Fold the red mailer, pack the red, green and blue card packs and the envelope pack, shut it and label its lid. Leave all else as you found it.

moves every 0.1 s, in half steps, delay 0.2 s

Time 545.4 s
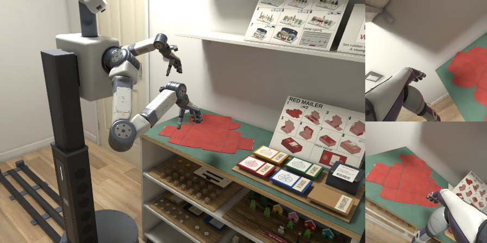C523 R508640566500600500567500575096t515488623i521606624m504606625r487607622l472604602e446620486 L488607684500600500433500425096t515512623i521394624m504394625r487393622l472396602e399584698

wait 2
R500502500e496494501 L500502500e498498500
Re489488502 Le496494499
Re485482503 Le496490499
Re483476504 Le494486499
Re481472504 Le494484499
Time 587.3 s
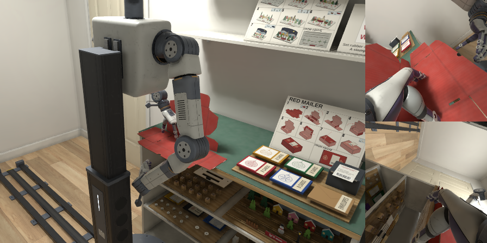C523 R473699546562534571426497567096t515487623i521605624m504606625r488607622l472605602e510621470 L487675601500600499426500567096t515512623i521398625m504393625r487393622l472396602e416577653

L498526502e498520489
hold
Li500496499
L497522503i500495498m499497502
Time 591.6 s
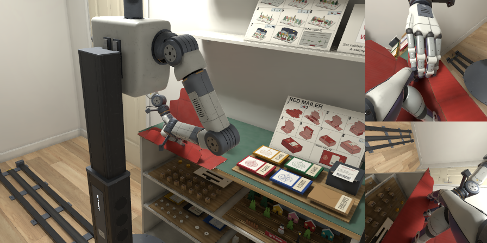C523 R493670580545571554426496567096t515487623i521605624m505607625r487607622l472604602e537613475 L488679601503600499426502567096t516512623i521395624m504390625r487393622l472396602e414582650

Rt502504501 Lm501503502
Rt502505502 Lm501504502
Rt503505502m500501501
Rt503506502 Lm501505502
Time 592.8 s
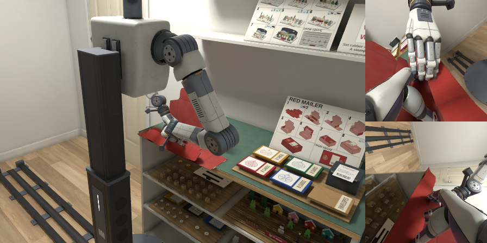C523 R493671580544572554426496567096t514486622i521605624m504606625r488607621l472604602e537614476 L488679600503600500425503567096t515512622i521395624m503391625r487393622l472396602e414582650

Rt504508503 Lt501495501m502509502
Rt505508503
Lt500495501
Rt505508503l499501499 Lm501510502
hold
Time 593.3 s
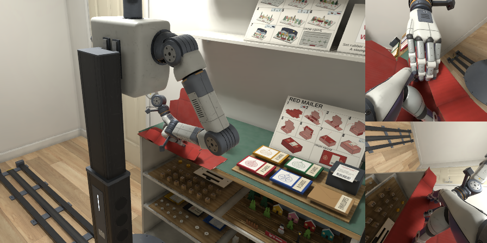C523 R494672581545572553426496567096t514487623i521605624m504607626r488607621l472604603e537614476 L488679600503600499425503566096t516512622i521395624m504392625r487393622l472396602e414582650

Rl499502499
Rt505509503m500501500 Lm501511503
Rl499503498
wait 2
Lm502512503
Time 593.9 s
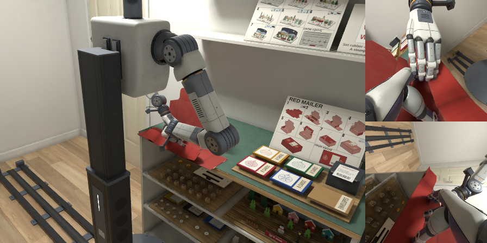C523 R494672581545572553426496567096t515487623i521606624m504607625r488607621l472605602e537614476 L488679600503600499425503566096t516512622i521395624m504392625r487393622l472396602e414582650

hold
Rt506509503m499500500 Lm502512502
hold
Rl499503498 Lt499496501m502512502
hold
R513514507
R498490489i501500500m499499501 Lt499495501
R479460467 Lm502512503
R472446441496500509500l499502499
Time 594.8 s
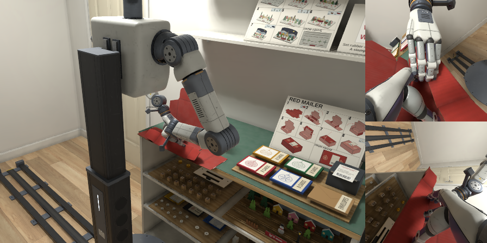C523 R494672580545572553426497567096t515488623i521606624m504607625r488607621l472604602e537614476 L488679600503600499425503566096t515513622i521395624m504393625r487393622l472396602e414582650

R484446423494498517500t499499500m501499500l500501500
R517456416494498527500t496495498e558426433
R545468416494498536500t495493498i499500500 Lt497495501m500514503
R557478429492502537500t497495498 Lm501514502
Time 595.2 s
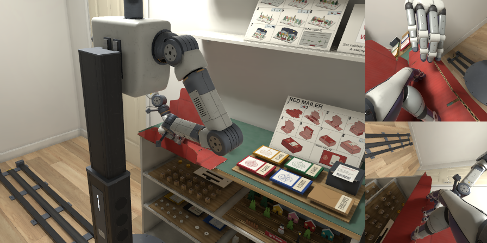C523 R490662570541576551426494567096t520496625i522606624m503606626r488607621l472605602e539609467 L488679600503600499425503566096t516512622i521395624m505392625r487393622l472396602e414582650

R554484440488508534500t498497499
R545488457487516532500
R536492469485520529500 Lm500513502
R530496476482522527500
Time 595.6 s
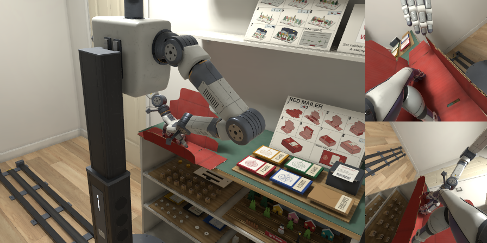C523 R498656554522586546430480569096t516488623i521606624m504606626r488607621l472605602e552590454 L489679600503600499425503566096t516513622i521395624m505394625r487393622l472396602e414582650

R530498478482524525500
R531498478482524525500
R530498478482524525500 Lt497495501m501513503
R529498480482524525500
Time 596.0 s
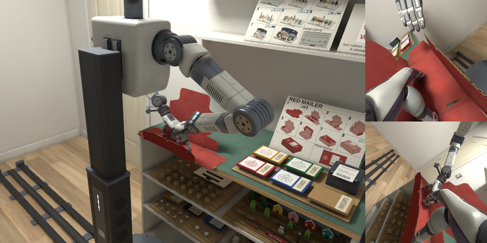C523 R504655547510594534446477581096t515488623i521606624m504606626r488607621l472605602e555581450 L488679600503600499425503566096t515512622i521395624m504393625r487393622l472396602e414582650

R529498480482522527500
R531498478482522527500
R531498478482524525500
R531500478482524525500
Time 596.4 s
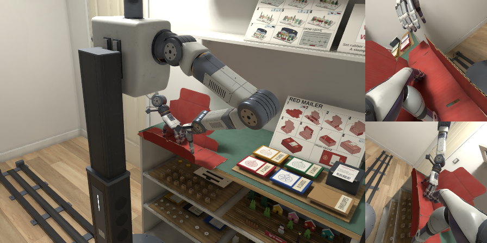C523 R509655543499597522463479590096t515488623i521606624m504606626r488607621l472605602e558573448 L488679600503600499425503566096t515512622i521395624m504393625r487393622l472396602e414582650

R531500478482524525500
R531498478482522525500
R530500478482524525500
R528502484484526525500
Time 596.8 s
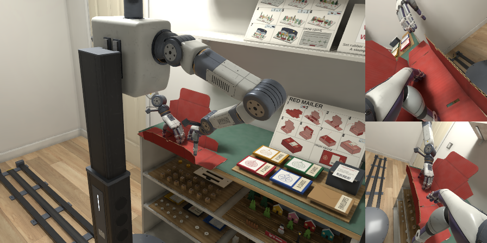C523 R514654537484598511482486597096t515488623i521606624m504606626r488607621l472605602e561565447 L488679600503600499425503566096t515512623i521395624m504393625r487393622l472396602e414582650

R525504489488528524500
R523506499492532519500
R517510508495534515500
R511514515499536512500 Lm501514502
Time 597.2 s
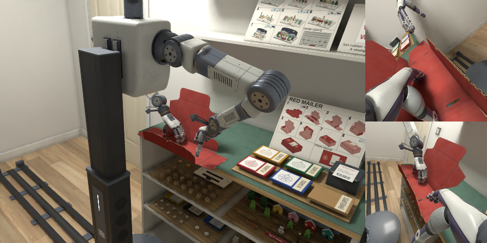C523 R520654532466594505504496600096t515488623i521606624m504606626r488607621l472605602e562559447 L488679600503600499425503566096t515512623i521395624m504393625r487393622l472396602e414582650

R510514521502538509500
R509514525503538507500
R508516526503538507500
R509516525503538507500e449552478
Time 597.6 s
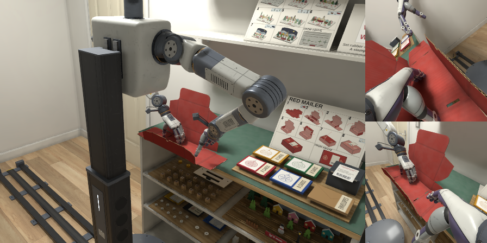C523 R522656535460591513528499596096t515488623i521606624m504606626r488607621l472605602e557564443 L488679600503600499425503566096t515512623i521395624m504393625r487393622l472396602e414582650

R507516524503540507500e445552480 Lm501514503
R506514526503538507500e438554482
R505514524503536507500e436554486
R505510515501524504500
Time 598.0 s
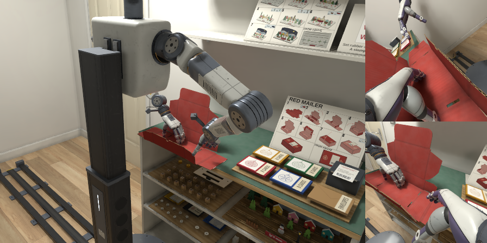C523 R524659540461588526553499585096t515488623i521606624m504606626r488607621l472605602e547574438 L489679600503600499425503566096t515512623i521395624m504394625r487393622l472396602e414582650

R502506509
R503502505500502500500
hold
hold
